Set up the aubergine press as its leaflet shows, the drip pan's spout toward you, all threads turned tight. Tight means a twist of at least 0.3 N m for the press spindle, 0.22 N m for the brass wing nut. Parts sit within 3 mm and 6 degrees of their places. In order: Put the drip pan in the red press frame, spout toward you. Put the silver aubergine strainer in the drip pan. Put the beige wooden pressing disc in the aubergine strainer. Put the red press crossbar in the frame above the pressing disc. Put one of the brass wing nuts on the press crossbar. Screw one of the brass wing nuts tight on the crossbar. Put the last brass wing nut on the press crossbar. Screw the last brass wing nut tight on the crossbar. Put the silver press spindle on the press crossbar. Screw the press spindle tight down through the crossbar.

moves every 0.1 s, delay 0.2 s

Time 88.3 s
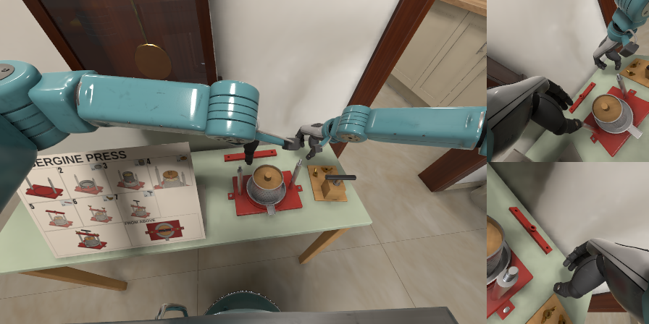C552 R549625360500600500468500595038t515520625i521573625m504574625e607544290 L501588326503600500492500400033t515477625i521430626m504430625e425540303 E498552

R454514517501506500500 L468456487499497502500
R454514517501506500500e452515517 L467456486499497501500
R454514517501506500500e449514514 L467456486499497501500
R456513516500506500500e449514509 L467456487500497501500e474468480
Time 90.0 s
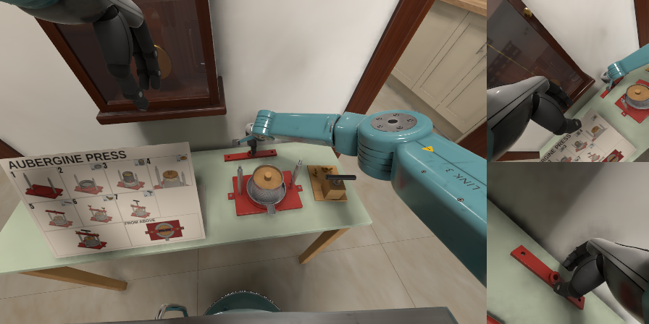C552 R507637375500600500486500599038t515520625i521573625m504574625e560560305 L465538311500600500503500400033t515477625i521430626m504430625e394508281 E498552

R499517501
R499516500
R500513500
hold
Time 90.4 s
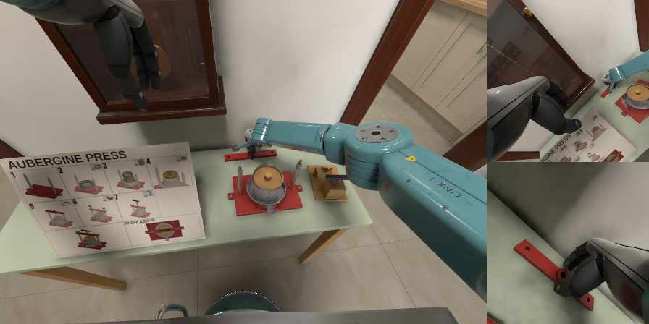C552 R507644375500600500486500599038t515520625i521573625m504574625e555565303 L465538311500600500503500400033t515477625i521430626m504430625e395508281 E498552

R500502500
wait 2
Rt500506500i500496500m500495500
hold
Rt500506500i500496500m500495500
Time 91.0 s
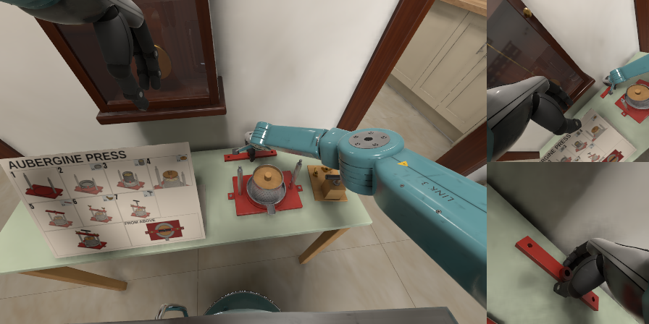C552 R507648375500600500486500599038t515520625i521573625m504574625e553567302 L465538311500600500503500400033t515477625i521430626m504430625e394508281 E498552

Rt500505500i500496500m500495500
Rt500505500i500496500m500495500
Rt500500499i500496500m500498500
Rt500502499i500501500
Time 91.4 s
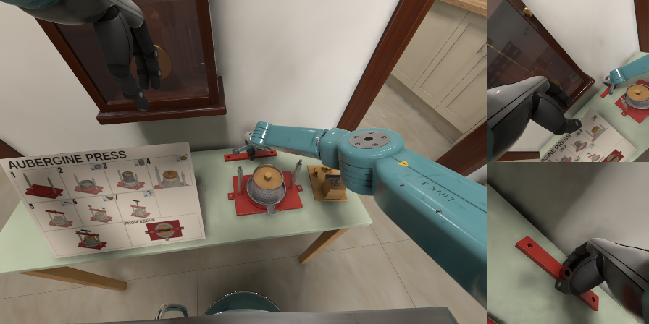C552 R507648375500600500486500599027t515526625i521568625m505567625e553567302 L465538311500600500503500400033t515477625i521430626m504430625e395508281 E498552

Rt501512497i500495499m500496499
Rt502522494i500489497m500493497
Rt502528491i499484495m500491496
hold
Rm500490497
Ri500485495
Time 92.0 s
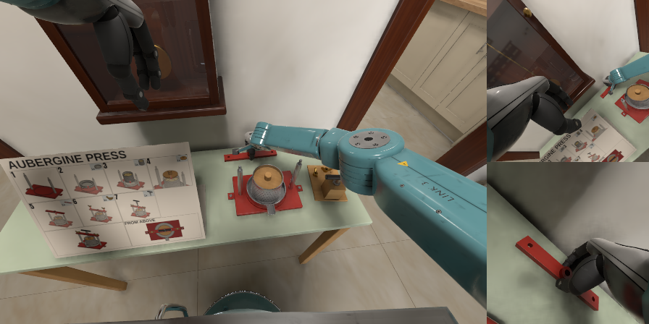C552 R507648375500600500486500599022t515528624i521565625m504566626e553567302 L465538311500600500503500400033t515477625i521430626m504430625e395508281 E498552

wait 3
R500489500
R501477497
R503465490e528473509 L500500499
R506459480
R508458472
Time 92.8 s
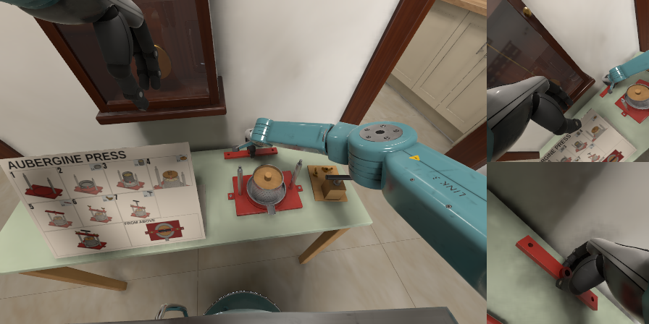C552 R507642374500600500486500599022t515528624i521565625m504566626e557564303 L465538311500600500503500400033t515477625i521430626m504430625e394508281 E498552

R510460467
R510462464499501500500
R510462464e530475497
R510462464e526474496
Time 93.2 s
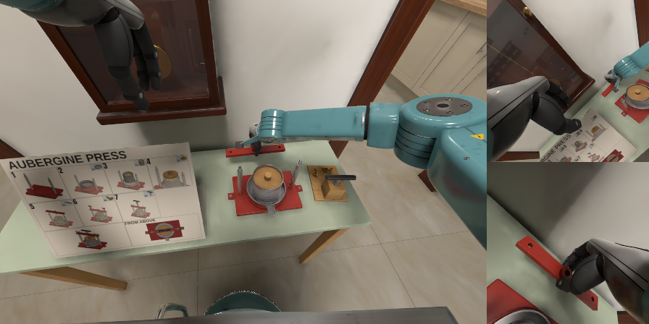C552 R510628364500600501486499599022t515528624i521565625m504566626e573553305 L465539311500600500503500400033t515477625i521430626m504430625e394508281 E498552

R511462464e525476494
R510462464e524478492
R510464465e520479492
R509470469e515482493
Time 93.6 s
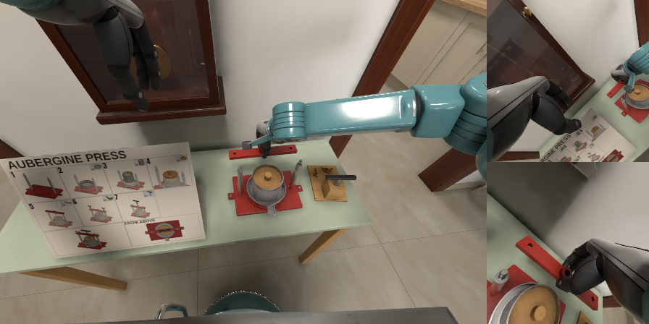C552 R515610347500600500487500599022t515528625i521565625m504566626e585543303 L465538311500600500503500400033t515477625i521430626m504430625e394508281 E498552

R508479473499501500500e511488494
R505495483e505497497
R502507493e502504499
R500509498e497505501
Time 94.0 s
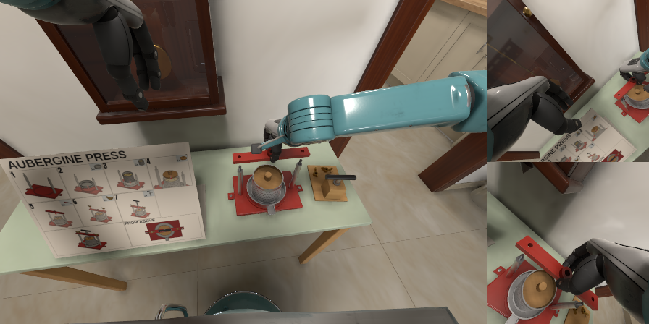C552 R519600334499600500488500599022t515528625i521565625m504566626e593536299 L465538311500600500503500400033t515477625i521430626m504430625e394508281 E498552

hold
hold
hold
hold
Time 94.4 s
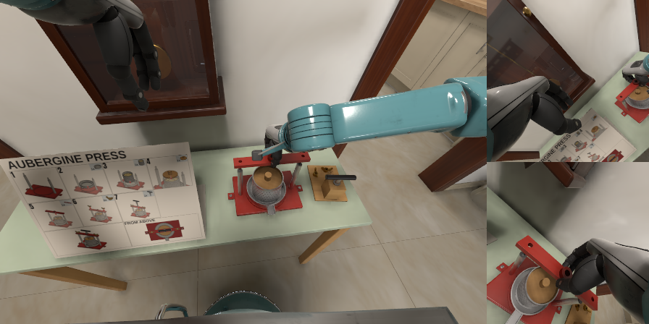C552 R519603333500600500488500599022t515528625i521565625m504566626e593537299 L465538311500600500503500400033t515477625i521430626m504430625e394508281 E498552

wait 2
R499503500499500499500
R499507500499499498500
R499509500 L500500500
R500510501
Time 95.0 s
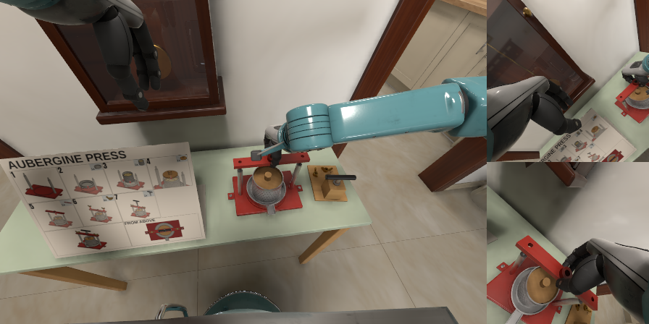C552 R519603333500600499488501599022t515528625i521565625m504566626e593537300 L465538311500600500503500400033t515477625i521430626m504430625e394508281 E498552

R500511500
R500511499
R500507500t503526491m500489495
hold
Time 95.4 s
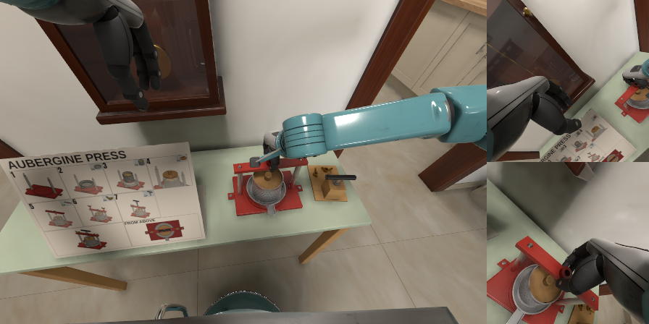C552 R518609333502600499487502599022t515528625i521565625m504566626e592540300 L465538311500600500503500400033t515477625i521430626m504430625e394508281 E498552

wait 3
R500501500t501514496i500492498m501495498
Rt500499500i500499500m500499500
Ri500501500m500501500
Rt500499500i500502500m500502500
R500501499t500499500i500502500m500502500
Rt500498500i500503500m500503500
Rt500494500i500506500m500505500
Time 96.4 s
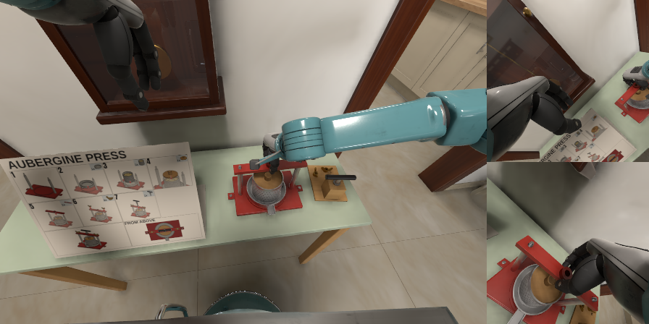C552 R518610334501600499487501599026t515526625i521567625m504567626e592542300 L465538311500600500503500400033t515477625i521430626m504430625e394508281 E498552

Rt500495500
Ri500502500
Rt500499500
hold
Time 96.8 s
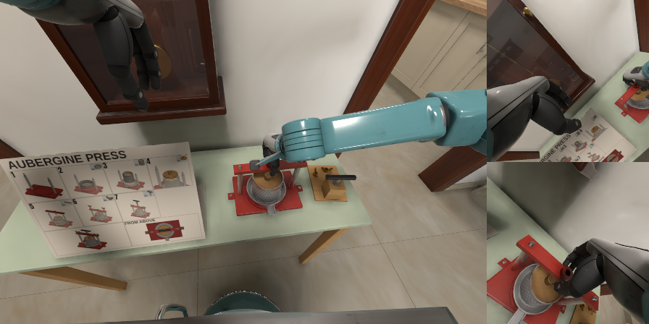C552 R518611333501600499487501599037t515521625i521573625m504573626e591542300 L465538311500600500503500400033t515477625i521430626m504430625e394508281 E498552

hold
R500486500t500505500i500496500m500495500
R503472501500501500500e505481498
R517471507500502500500t500504499i500499500m500499499e515480492
R532481512500504500500t501509498i500495499m500497499e527487485
R544493516500506501500t500502500i500499500m500499500e532495480
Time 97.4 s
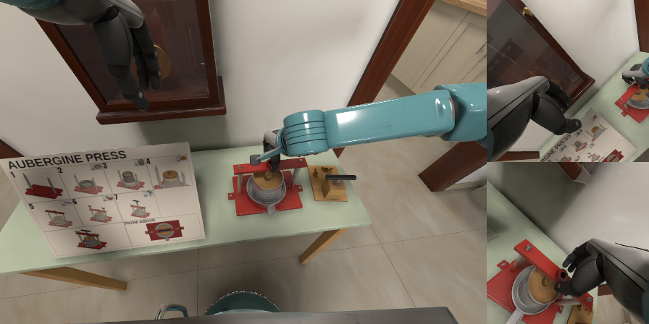C552 R518607333501600499487501599033t515523625i521571625m504570626e592538300 L465538311500600500503500400033t515477625i521430626m504430625e394508281 E498552

R550502519500506500500t500505499i500497499m500497499e532500478
R552506520500506500500t499497501i500501501m500500501e530503477
R552507520501507500500e529504476
R553508520501507500500m500501501e525504477
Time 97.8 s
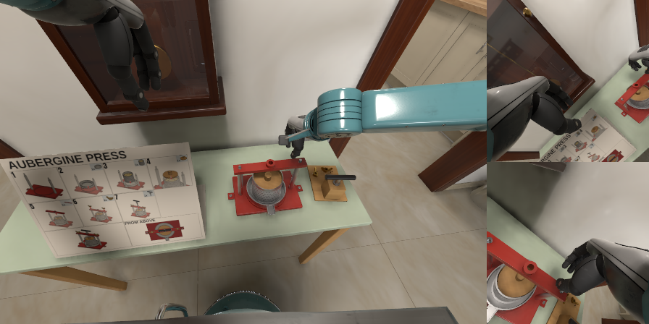C552 R536601340501600499495501600023t516529624i521567625m504567625e605535292 L465539311500600500503500400033t515477625i521430626m504430625e394508281 E498552

R552510519500507500500t500498500e520504480
R550516518500506500500e516506483
R546524517501506500500
R537535514501505500500
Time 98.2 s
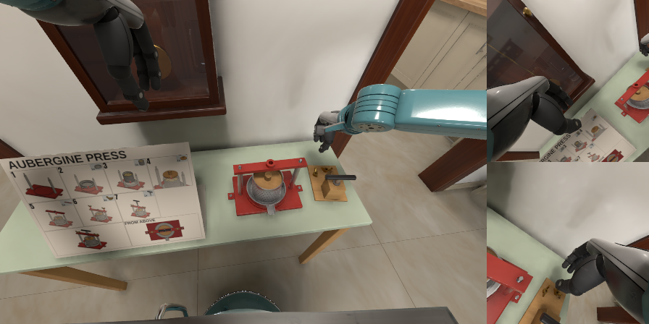C552 R558604348500600499504501600027t515526625i521568626m504568626e615537283 L465539311500600500503500400033t515477625i521430626m504430625e394508281 E498552

R528544511501504500500
R517549507
R507548503e491519507
R501539501
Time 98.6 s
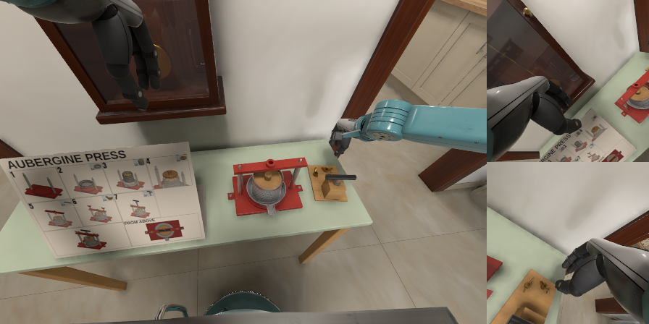C552 R575618354500600500512500599027t515526624i521568626m504568626e618543279 L465538311500600500503500400033t515477625i521430626m504430625e394508281 E498552

R500527500
R499514499
R499504500
hold
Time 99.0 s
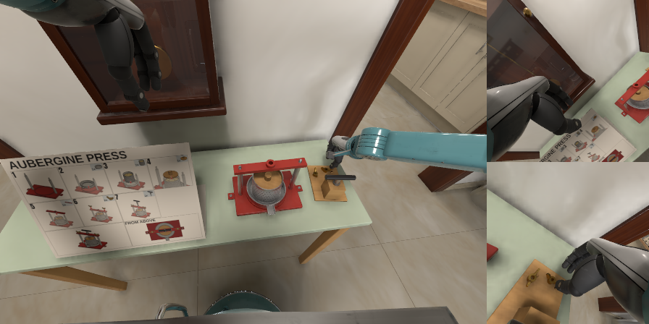C552 R577634355500600500512500599027t515526624i521568626m504568626e614551282 L465539311500600501503500400033t515477625i521430626m504430625e394508281 E498552

hold
hold
R499511500
R499521500
R499524500
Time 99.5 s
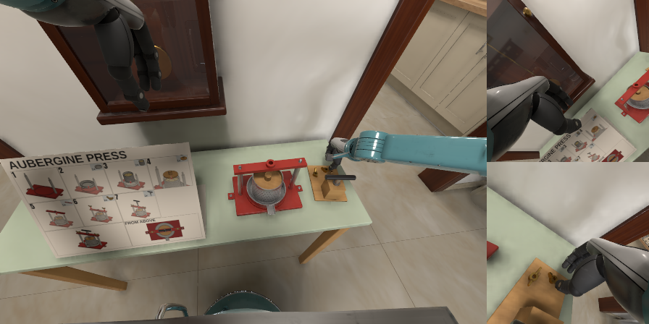C552 R577636355500600500512500599027t515526624i521568626m504568626e614551282 L465539311500600500503500400033t515477625i521430626m504430625e394508281 E498552

R500521500
R499513500
hold
hold
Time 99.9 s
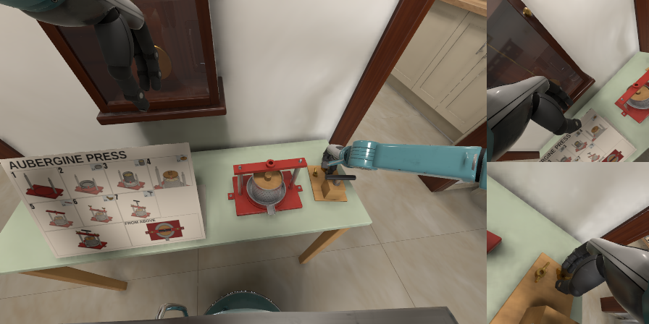C552 R576645355500600500512500599027t515526624i521568626m504568626e611556283 L465539311500600500503500400033t515477625i521430626m504430625e394508281 E498552

hold
Rt500505500i500494500m500494500
hold
Rt500505500i500493499m500494499
Rt500504500i500493499m500494499
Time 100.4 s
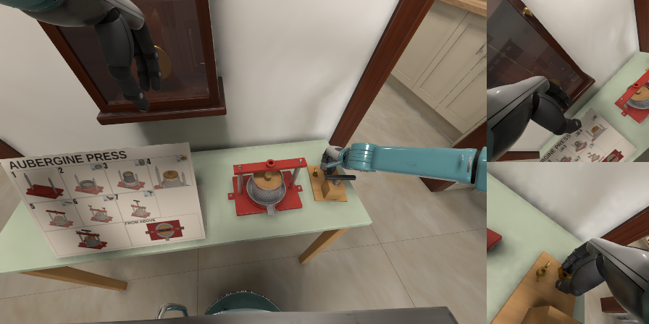C552 R576646356500600500512500599022t515528624i521565626m504565626e611557284 L465539311500600500503500400033t515477625i521430626m504430625e394508281 E498552

Rt500504500i500494500m500495500
Rt500504500i500496500m500495500
Rt500501500i500499500m501500500
R501501500t501505498i500498499m500499499
